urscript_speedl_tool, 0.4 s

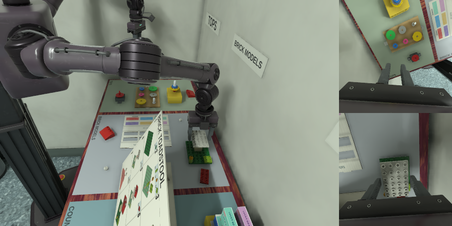R 149 565 603, 0 100 -1, 100 0 4, 73. L -161 350 1094, 0 100 0, -39 0 -92, 25. Base. Camera 642, 2 59 80, 100 -4 0

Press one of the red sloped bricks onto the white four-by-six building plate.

speedl(in_tool([0.003, -0.005, -0.044, 0.00, 0.00, -0.08]), a=5) # right
rq_move(87) # right
speedl(in_tool([0.000, 0.000, 0.000, 0.00, 0.00, 0.00]), a=5) # left
rq_move(198) # left
set_base([0.000, 0.000, 0.000])
